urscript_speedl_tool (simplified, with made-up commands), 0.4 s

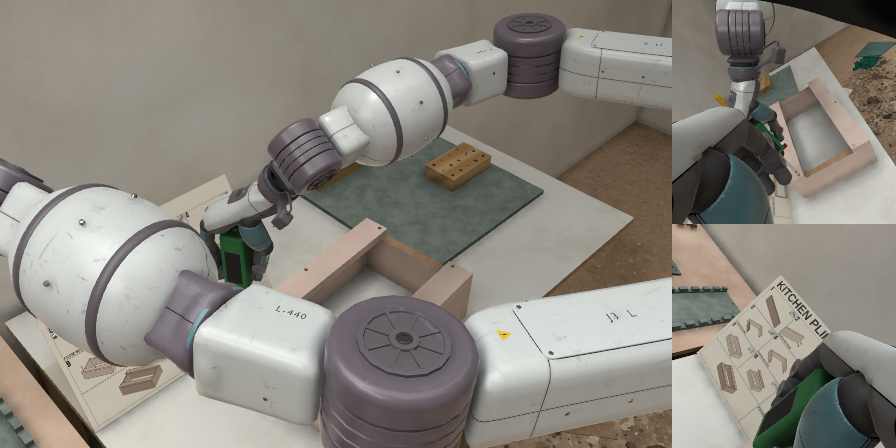R -154 801 864, 2 100 0, -96 2 28, 35, tips 22 29 153, 34 85 155, 9 85 155. L -252 674 657, 0 100 0, -59 0 -81, 51, tips 21 -22 153, 30 -93 155, 6 -93 155. Base. Camera 1078, 0 63 77, 100 0 0

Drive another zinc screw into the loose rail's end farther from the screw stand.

right: speedl(in_tool([0.001, -0.001, 0.029, 0.00, 0.00, 0.00]), a=5)
right: rq_move(211)
right: set_thumb([0.000, 0.000, 0.000])
right: set_index([0.000, 0.000, 0.000])
right: set_middle([0.000, 0.000, 0.000])
left: speedl(in_tool([0.000, 0.000, 0.000, 0.00, 0.00, 0.00]), a=5)
left: rq_move(146)
left: set_thumb([0.000, 0.000, 0.000])
left: set_index([0.000, 0.000, 0.000])
left: set_middle([0.000, 0.000, 0.000])
set_base([0.000, 0.000, 0.000])
